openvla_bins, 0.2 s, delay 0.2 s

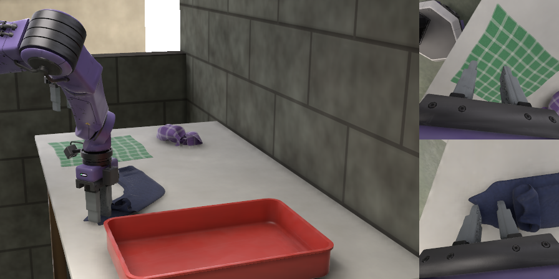R -248 168 1375, 0 96 27, 46 -24 86, 29. L -448 -104 1866, 0 96 27, 69 -19 70, 40. Base. Camera 550, 1 -96 -27

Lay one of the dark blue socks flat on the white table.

128 127 128 129 128 127 52 128 128 128 128 128 128 109 128 128 128
